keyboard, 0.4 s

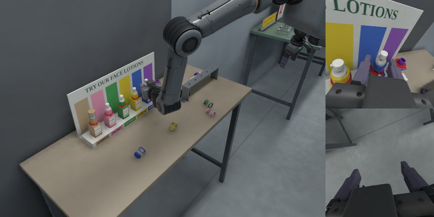R 697 678 1322, -2 98 20, 79 -11 61, 94. L -79 669 1063, -32 28 90, 93 -9 36, 42. Base. Camera 1611, 0 60 80, 100 0 0

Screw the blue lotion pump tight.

L> a1 f2 w5 k21 q10 l24
